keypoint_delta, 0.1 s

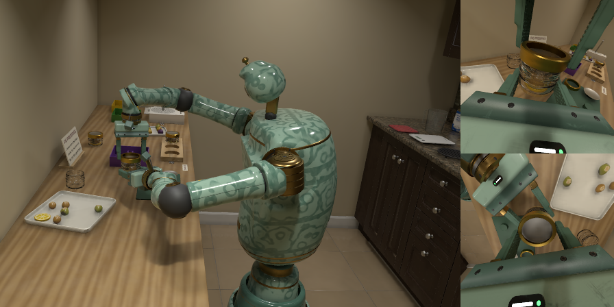R -298 541 1474, 0 100 0, -95 0 -32, 71. L -298 599 1474, -67 12 73, 73 -1 68, 63. Base. Camera 1596, 3 32 95, 100 -10 0

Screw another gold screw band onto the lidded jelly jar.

R501506500491500491507499510 L500500500493500493508499507 B500500500
